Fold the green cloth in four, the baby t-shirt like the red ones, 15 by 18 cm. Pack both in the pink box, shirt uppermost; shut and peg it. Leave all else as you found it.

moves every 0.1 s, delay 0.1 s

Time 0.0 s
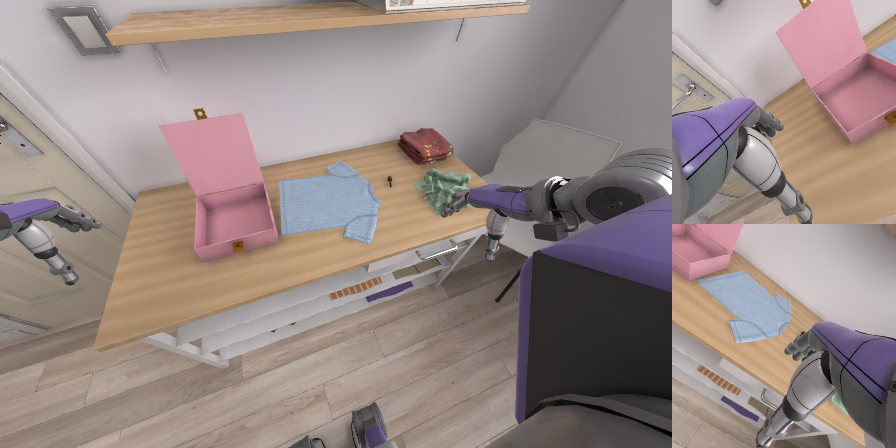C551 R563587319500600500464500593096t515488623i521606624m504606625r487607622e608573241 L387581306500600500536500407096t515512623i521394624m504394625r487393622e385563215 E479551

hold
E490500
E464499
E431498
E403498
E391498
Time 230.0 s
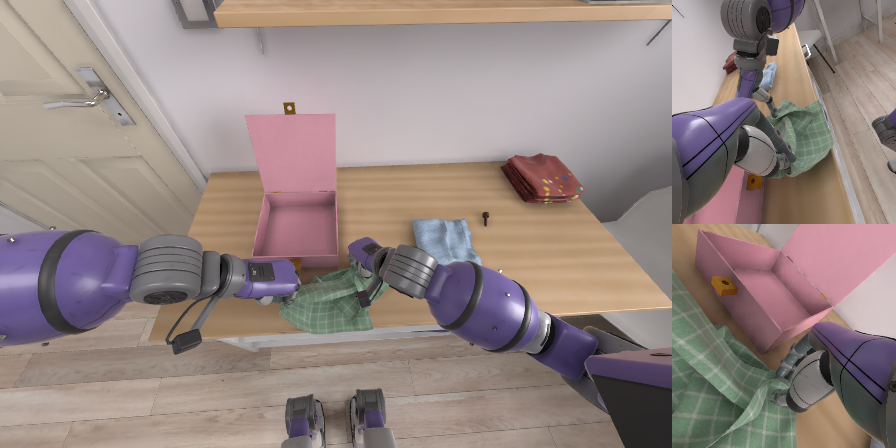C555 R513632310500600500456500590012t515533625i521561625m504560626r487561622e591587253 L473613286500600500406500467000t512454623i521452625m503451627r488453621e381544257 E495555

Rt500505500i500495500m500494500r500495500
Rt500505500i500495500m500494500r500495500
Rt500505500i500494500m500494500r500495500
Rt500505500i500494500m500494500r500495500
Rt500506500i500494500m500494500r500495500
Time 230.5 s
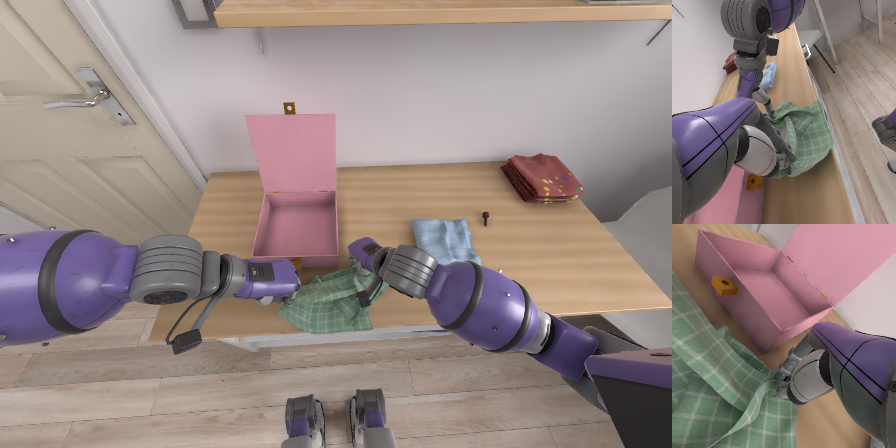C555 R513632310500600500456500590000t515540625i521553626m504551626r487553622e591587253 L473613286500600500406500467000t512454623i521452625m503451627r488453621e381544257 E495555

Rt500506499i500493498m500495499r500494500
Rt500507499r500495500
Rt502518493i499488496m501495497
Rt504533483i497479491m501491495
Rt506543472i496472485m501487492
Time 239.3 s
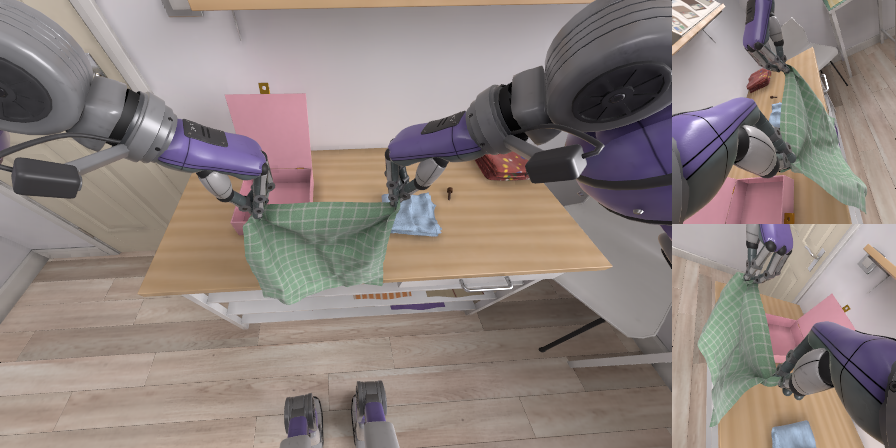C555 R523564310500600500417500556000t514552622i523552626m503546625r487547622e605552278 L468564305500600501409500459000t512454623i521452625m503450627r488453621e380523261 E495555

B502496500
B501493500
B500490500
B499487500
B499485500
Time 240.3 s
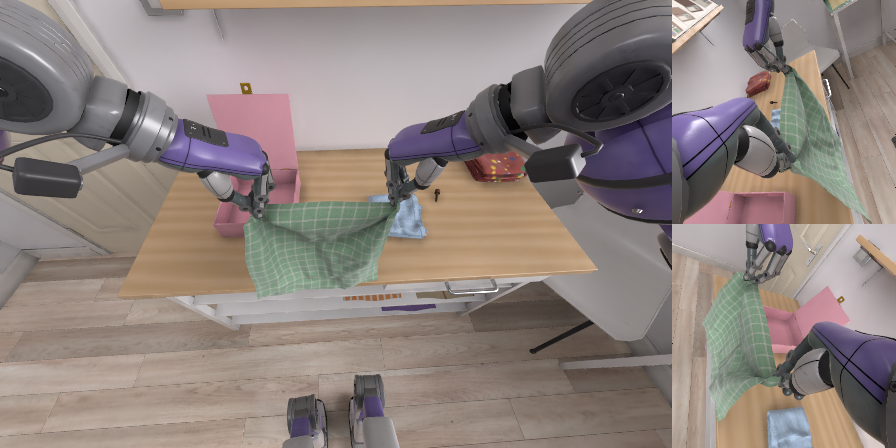C555 R523564310500600500417500556000t514552622i523552626m503546625r487547622e605552277 L468564305500600500409500459000t512454623i521452625m503451627r488453621e381523261 E495555

B500472500
B500470500
B500467500
B500466500
B500465500
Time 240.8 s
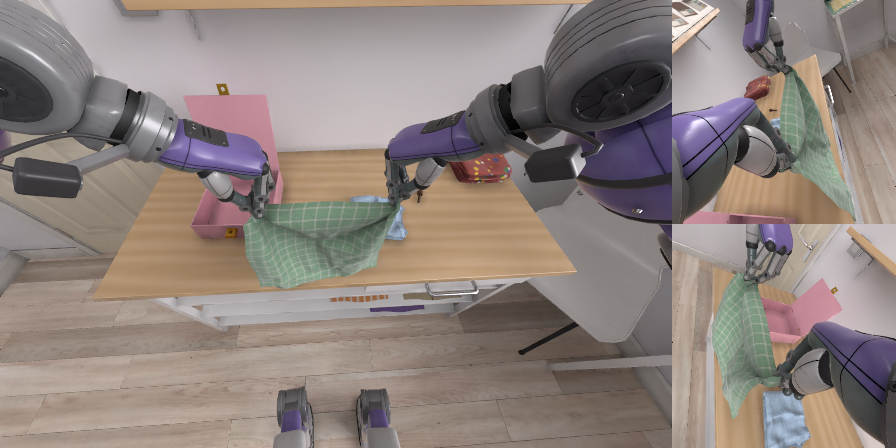C555 R523564310500600500417500556000t514552622i523552626m503546625r487547622e605552277 L468564305500600500409500459000t512454623i521452625m503451627r488453621e380523261 E495555

B500464500
B500463500
B500461500
B500460500
B500459500
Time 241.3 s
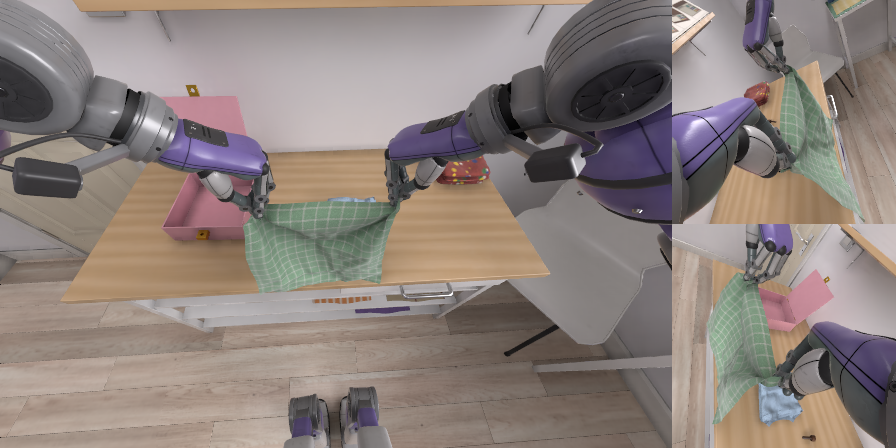C555 R523564310500600500417500556000t514552622i523552626m503546625r487547622e606552277 L468564305500600500409500459000t512454623i521452625m503451627r488453621e381523261 E495555

B500458500
B500458500
B500458500
B500459500
B500459500
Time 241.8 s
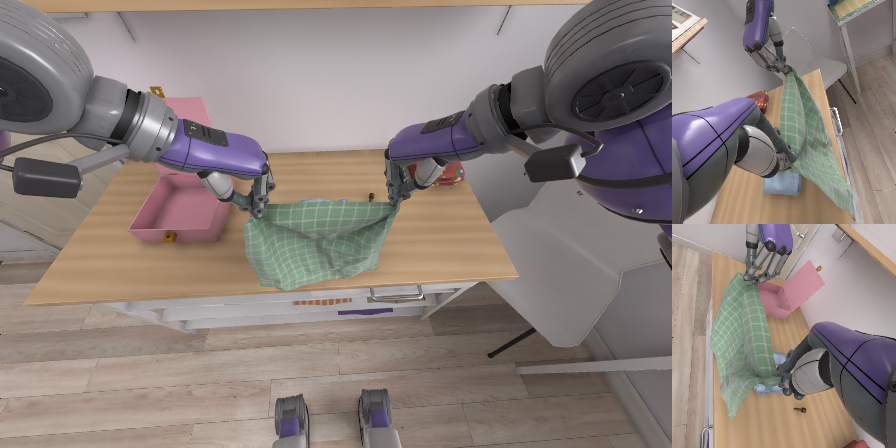C555 R523564310500600500417500556000t514552622i523552626m503546625r487547622e605552277 L468564305500600500409500459000t512454623i521452625m503451627r488453621e380523261 E495555

B500458500
B500459500
B500459500
B500459500
B500460500
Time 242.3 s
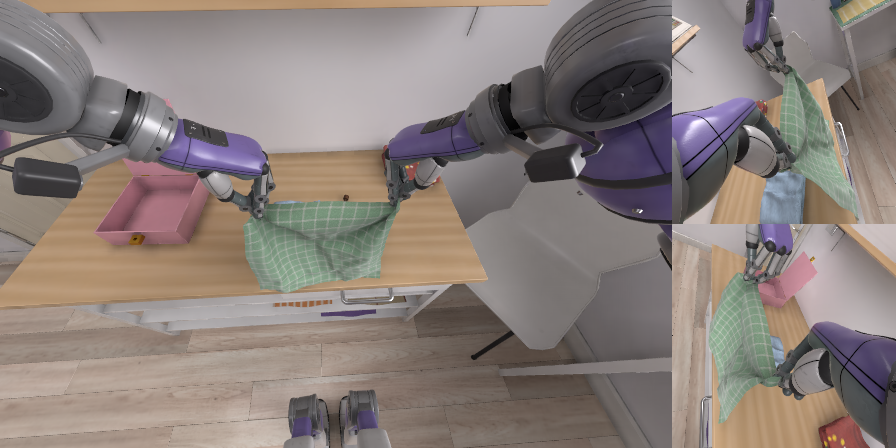C555 R523564310500600500417500556000t514552622i523552626m503546625r487547622e606552277 L468564305500600500409500459000t512454623i521452625m503451627r488453621e381523261 E495555

B500462500
B500462500
B500464500
B500466500
B500467500
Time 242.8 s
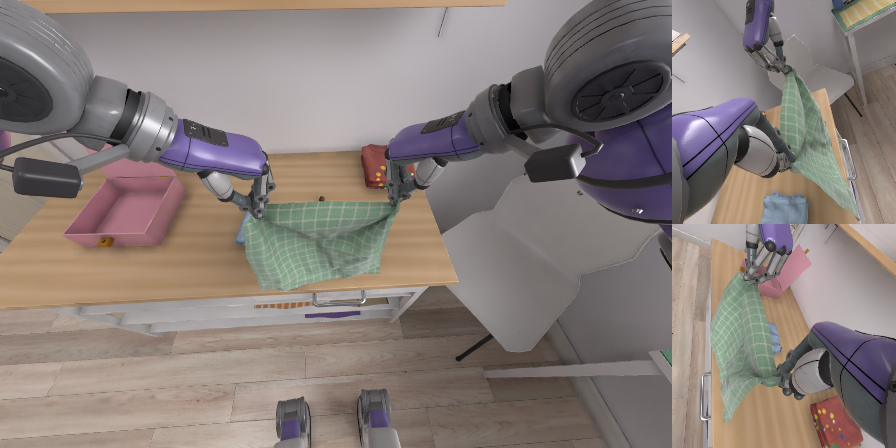C555 R523564310500600500417500556000t514552622i523552626m503546625r487547622e605552277 L468564305500600500409500459000t512454623i521452625m503451627r488453621e380523261 E495555

B500468500
B500470500
B500472500
B500474500
B500476500
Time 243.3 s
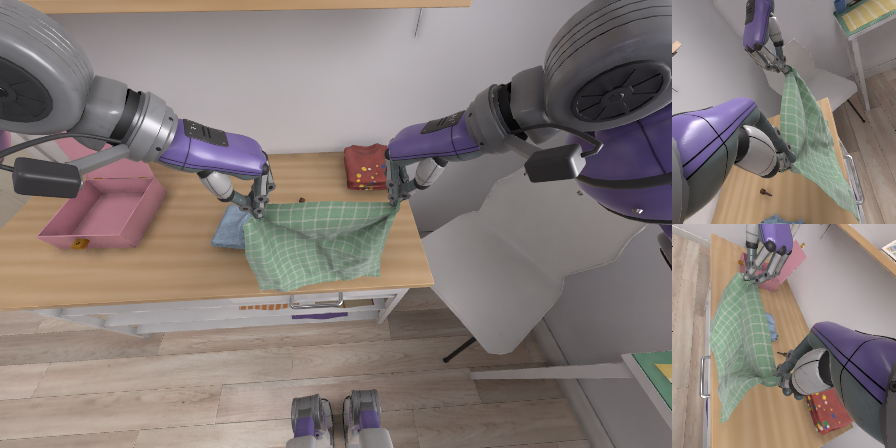C555 R523564310500600500417500556000t514552622i523552626m503546625r487547622e605552277 L468564305500600500409500459000t512454623i521452625m503451627r488453621e380523261 E495555

B500478500
B500481500
B500484500
B500486500
B500488500
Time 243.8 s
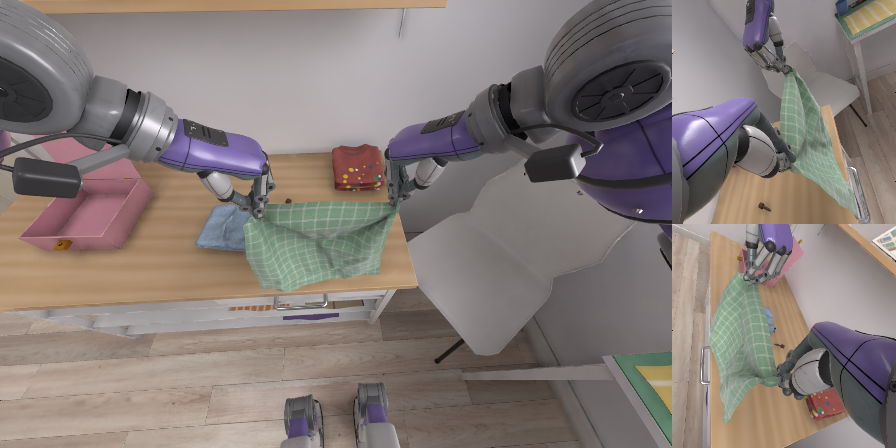C555 R523564310500600500417500556000t514552622i523552626m503546625r487547622e605552277 L468564305500600500409500459000t512454623i521452625m503451627r488453621e380523261 E495555

B500490500
B500493500
B500496500
hold
hold
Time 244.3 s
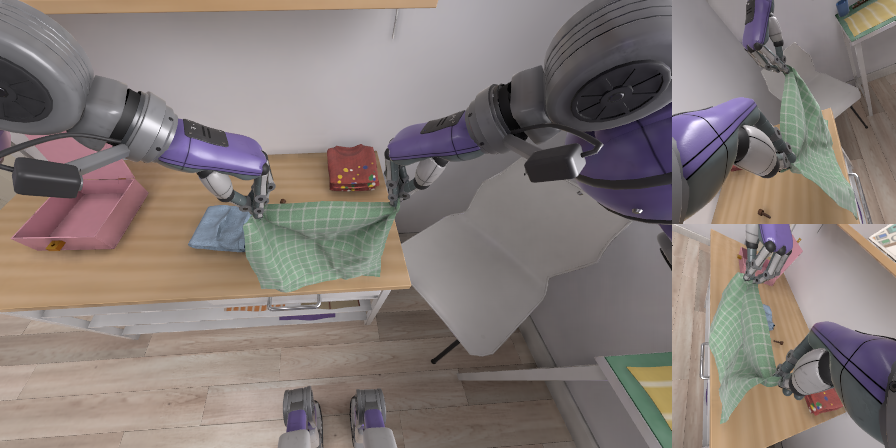C555 R523564310500600500417500556000t514552622i523552626m503546625r487547622e605552277 L468564305500600500409500459000t512454623i521452625m503451627r488453621e380523261 E495555

hold
hold
hold
hold
hold
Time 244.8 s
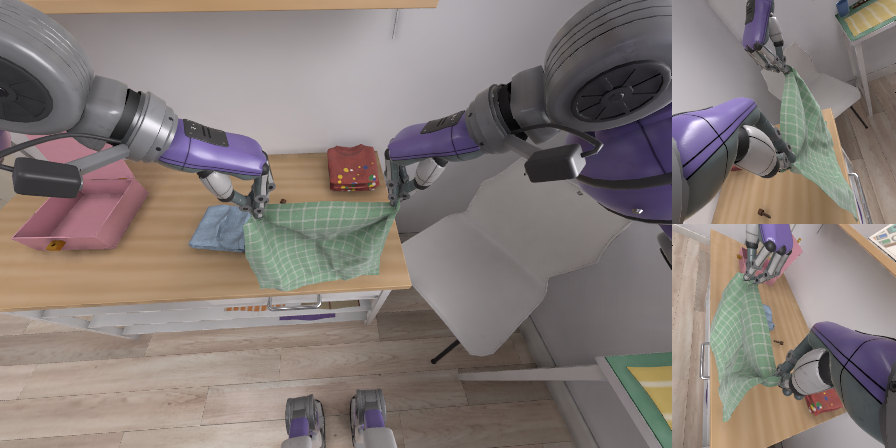C555 R523564310500600500417500556000t514552622i523552626m503546625r487547622e605552277 L468564305500600500409500459000t512454623i521452625m503451627r488453621e381523261 E495555

hold
hold
hold
hold
hold
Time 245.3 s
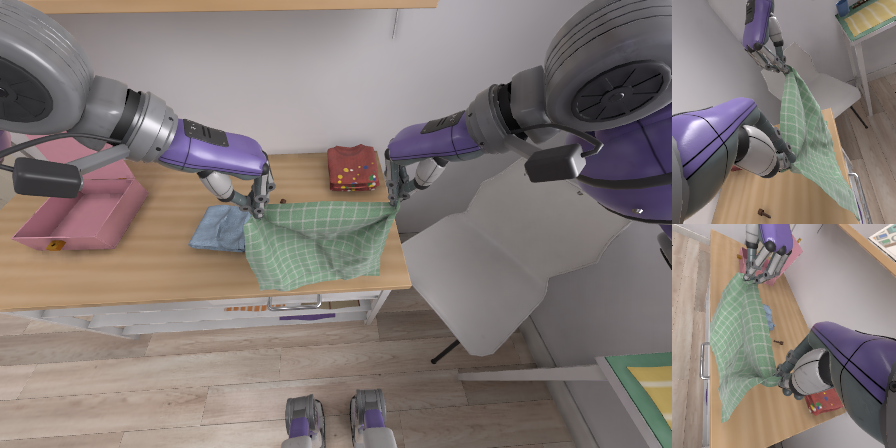C555 R523564310500600500417500556000t514552622i523552626m503546625r487547622e605552277 L468564305500600500409500459000t512454623i521452625m503451627r488453621e381523261 E495555

hold
hold
R506502501 L506502502
R511503503 L511503503
R514504505 L513504504
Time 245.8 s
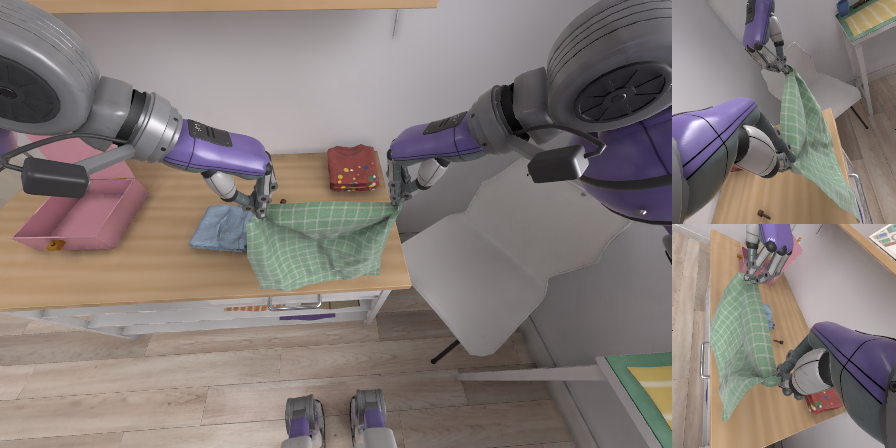C555 R525565311500600500417500556000t514552622i523552626m503546625r487547622e607552275 L470565305500600500409500459000t512454623i521452625m503451627r488453621e382523263 E495555

R514505505 L513505505
R512506505 L511506505
R511506505 L511506505
R510507505 L509507506
R509508506 L508508506
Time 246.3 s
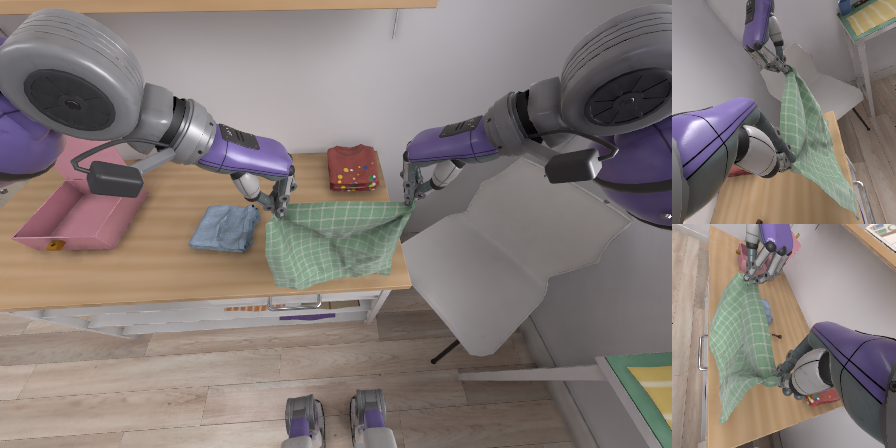C555 R531568313500600500417500556000t514552622i523552626m503546625r487547622e612550269 L476568308500600500409500459000t512454623i521452625m503451627r488453621e386524269 E495555

R507509507501500500500 L506509507
R506510507 L505510507501500500500
R505512508501500500500 L504512508502500500500
R504514509502500500500 L504514509502500500500
R503515510 L503516510502500500500
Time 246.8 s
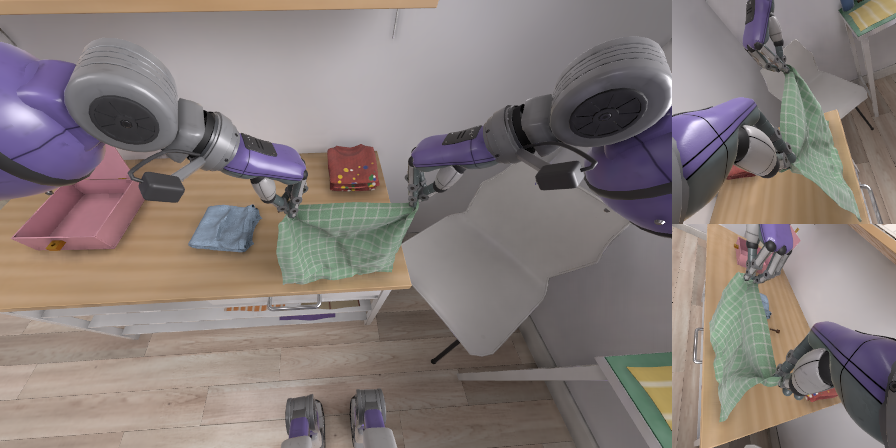C555 R534574318500600502417499556000t514552622i523552626m503546625r487547622e613551266 L479574312500600502409501459000t512454623i521452625m503451627r488453621e388527273 E495555

R502516510502500500500 L502516511502500500500
R501516511502500500500 L501516511502499500500
R500515512502500500500 L500515512503499500500e503504503
R500515512502500500500 L499515512503500500500
R500516513503500500500 L499515514
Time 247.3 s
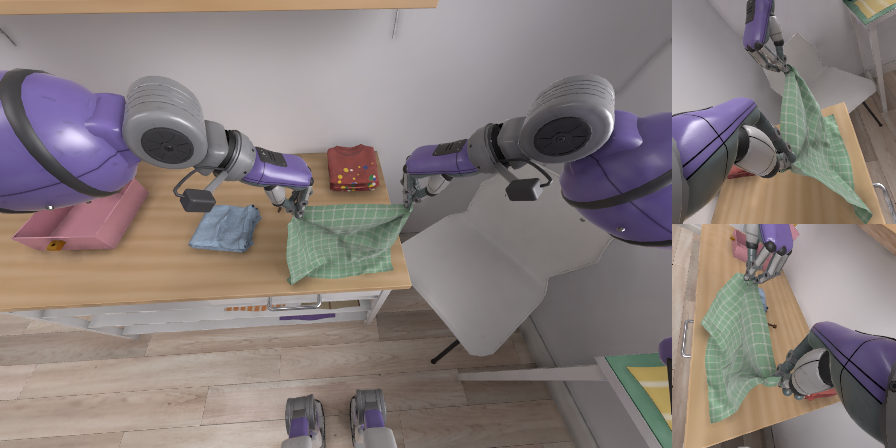C555 R535582324500600505417497556000t514552622i523552626m503546625r487547622e612555265 L479582318500600506409502459000t512454623i521452625m503450627r488453621e390530275 E495555

R500516514503500500500 L500516514502500500500
R500516515503500500500 L500516515503500500500
R500517516503500500500 L499517515503500501500
R499516516 L499516516503499501500
R499516516502500500500 L499516516503500500500
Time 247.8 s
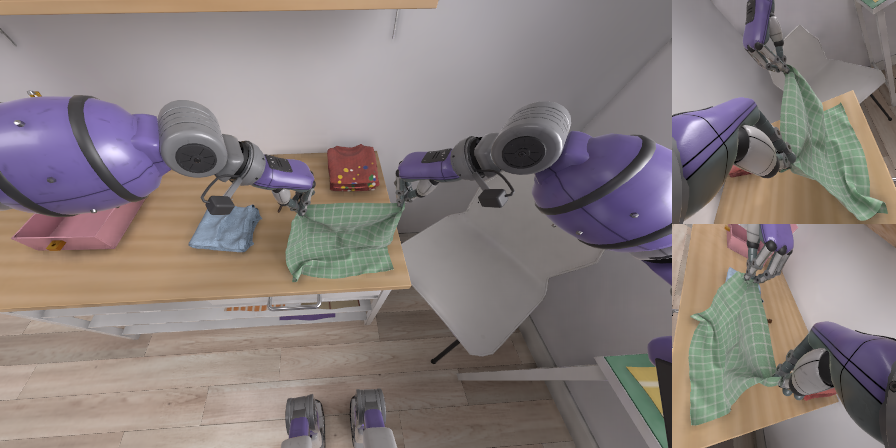C555 R535590332500600509417495555000t514552622i523552626m503546625r487547622e609560266 L479590326499600509409503459000t512454623i521452625m503450627r488453621e393535278 E495555

R499516517503500500500 L499516517503500500500
R499517517504500500500 L498517517503500500500
R499515516504500500500 L499515516504500500500
R500516516503500500500 L498516517504500500500
R499516517503500500500 L499515517504499500500
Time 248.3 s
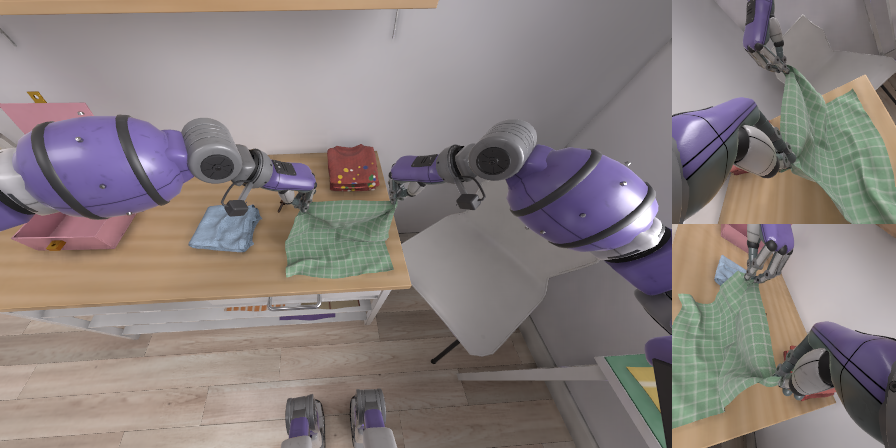C555 R534599341499599514417492555000t514552622i523552626m503545625r487547622e605565268 L479599335499599515409505460000t512454623i521452625m503450627r488453621e395539280 E495555

R499515517504500500500 L499515517503499500500e507504506
R499514516504500501500 L499515516504500501500
R500514516504500500500 L498514516504500501500
R499514516503500500500 L499514515503500500500
R499513516503500500500 L499512516503500500500
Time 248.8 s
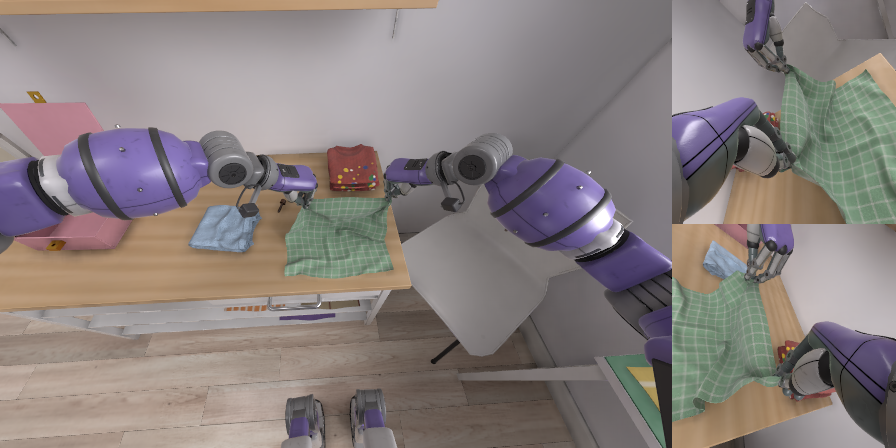C555 R534606349499598520417488554000t514552622i523552626m503545625r487547622e600569270 L478606344499598520409507459000t512454623i521452625m503450627r488453621e399542282 E495555

R499512515503500500500 L499512516503500500500
R499511515504500500500 L498511516504500500500
R499510515504500500500 L499510515504500500500
R499509514504501500500 L499510514504500500500
R499509514504500501500 L499510514504500501500
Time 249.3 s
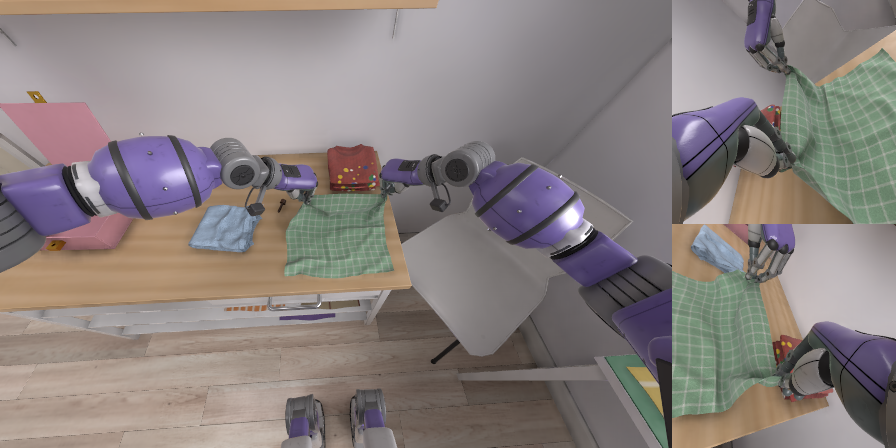C555 R533612358499597526417485554000t514552622i523552626m503545625r487547622e596572273 L478612352499597526409509460000t512454623i521452625m503450627r488453621e403546284 E495555

R500509513503500500500 L499508514504500501500
R500508514503500500500 L499508513504499500500
R499507513504500500500 L499508513503499500500
R499507512504500500500 L499507512503500500500
R499507512503500500500 L499506513503500500500
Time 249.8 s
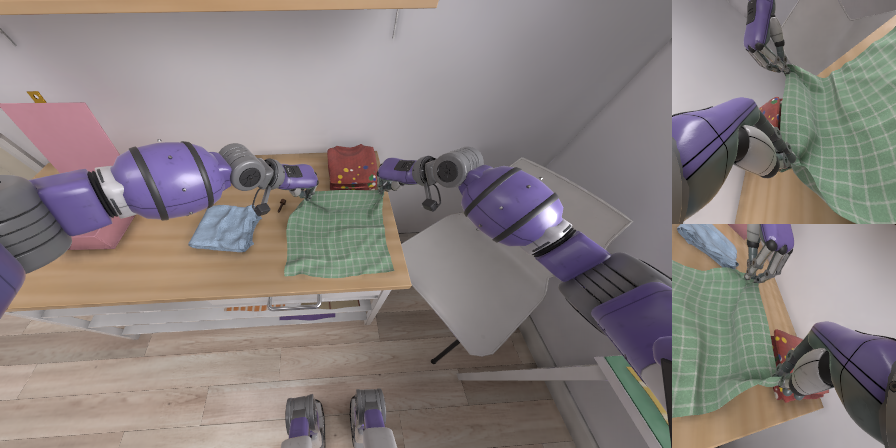C555 R533616365498595532417481552000t514552622i523552626m503545625r487547622e592574275 L477616359498595531409511460000t512453622i522452625m502448628r488453621e407549286 E495555

R499507512503500500500 L499507512503500500500
R499506512503500500500 L499507512503500501500t509467479m503519489
R499506511503500500500 L499506512503500501500
R500505511503500500500 L499505511503500500500
R499505510 L499505510503500500500
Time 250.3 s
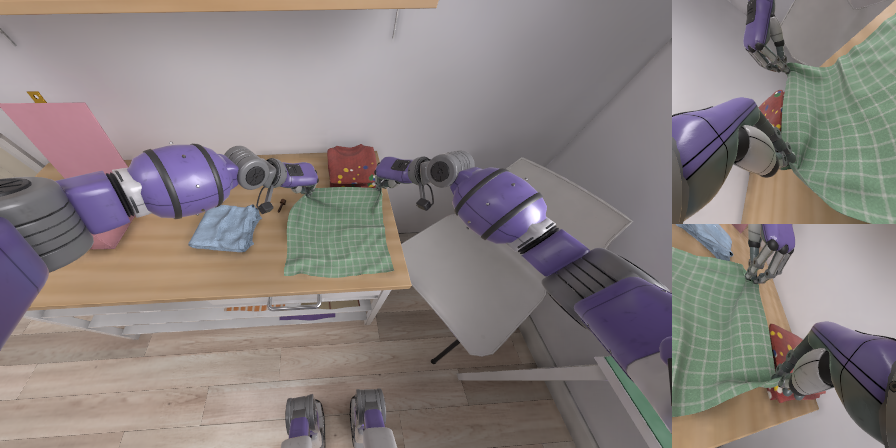C555 R532619371498593536417478551000t514552622i523552626m503545624r487547622e588575277 L477619365498593536409513461000t511450621i521453625m504447629r488453621e410551288 E495555

R500504507501501500500 L499503507
Lt509472481
Li498515491
L500500500
Lt510474483
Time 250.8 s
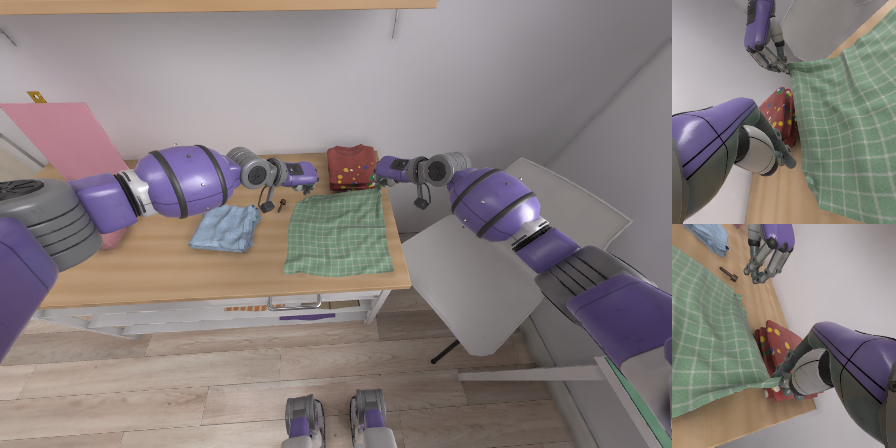C555 R532620373498593537417478552000t514553622i523553626m503545624r487547622e587576278 L477620367497593538409513461000t510445619i520460622m504444630r488453621e411552288 E495555

Lt505506503i500494502m500507494r500496500
Lt505507503
Lt506501502i500498501m500510494
Rt507531479 Lt507482490i500510494m501516491
Lt506486493i500507496m501514492
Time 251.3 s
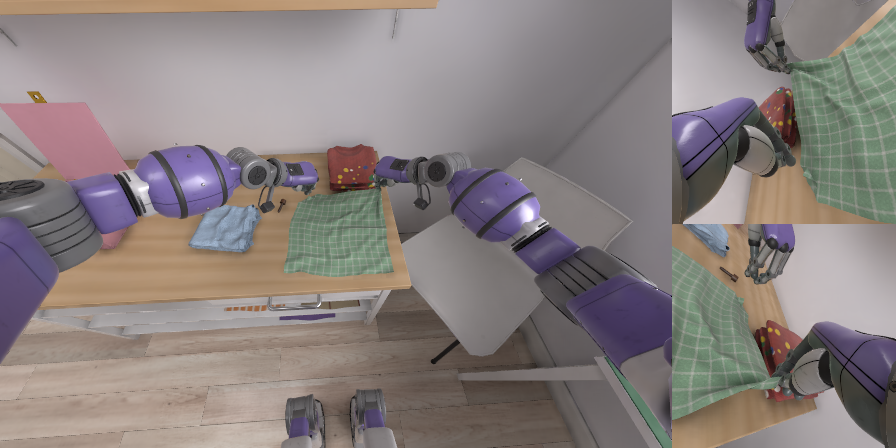C555 R532620373498593537417478552000t513553621i523553626m503545624r487547622e587576278 L477620367497593538409513461000t510447620i520457622m502443629r488449621e411552288 E495555

Lt505498499i502499500m502510495
Lt504504502i502494502m504509495
Lt501509504i500492503m503505498
Li501495503
Lt499507503
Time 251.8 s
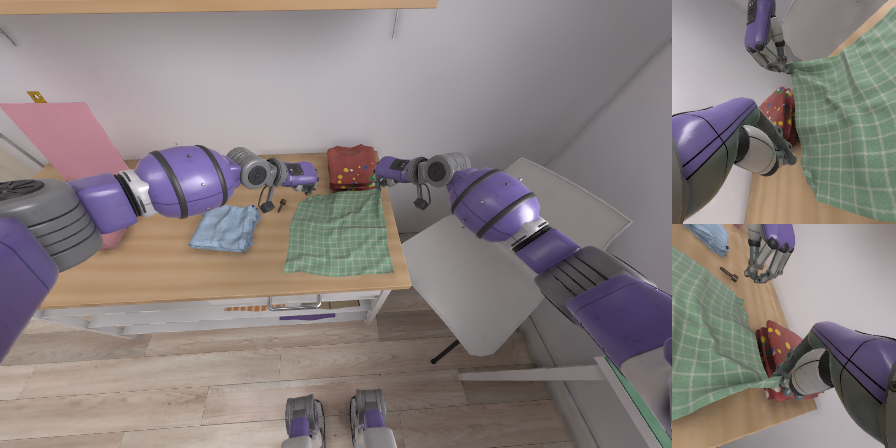C555 R532620373498593537417478552000t514554621i523553626m503545624r487547622e587576278 L477620367497593538409513461000t513448621i522455623m503445628r488449621e411552288 E495555

Lt499507502i502496502
R499500500 Lt499509503i502495502
Lt498509502
Lt498508502i502495502m500504498
hold
